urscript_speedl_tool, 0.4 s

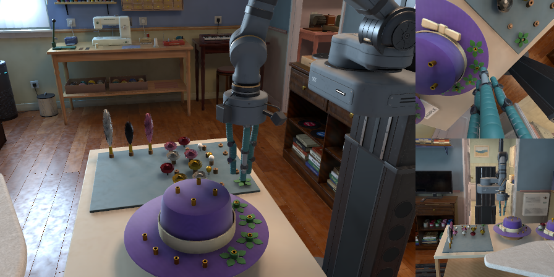R 85 422 751, 0 100 -1, -8 1 100, 29. Camera 1336, 0 41 91, 100 0 0

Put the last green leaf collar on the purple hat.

speedl(in_tool([-0.056, 0.241, 0.084, 0.00, -0.01, -0.29]), a=5)
rq_move(198)
